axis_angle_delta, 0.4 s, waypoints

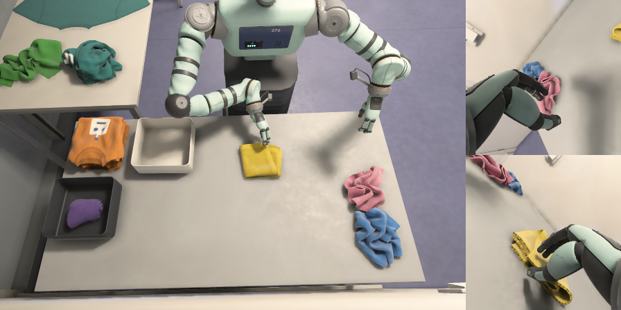R 414 -3 797, 40 10 -91, 88 23 41, 29, tips 13 19 105, 17 60 106, 3 60 105. L 446 311 961, -9 0 -100, -99 8 9, 39, tips 13 -14 104, 18 -65 105, 3 -65 105. Base. Camera 948 -107 1797, -42 -2 -91, 2 100 -3

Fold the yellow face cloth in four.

right position: 0.3 0.0 -1.3; gripper: 2.4; thumb: 0.0 0.4 -0.1; index: 0.0 -0.4 0.0; middle: 0.0 -0.2 0.0
left position: 0.0 0.0 0.0; rotation: 0.74 0.67 -0.12 0.1; gripper: 3.9; thumb: 0.0 0.0 0.0; index: 0.0 -0.1 0.0; middle: 0.0 0.0 0.0
base: 0.0 0.0 0.0
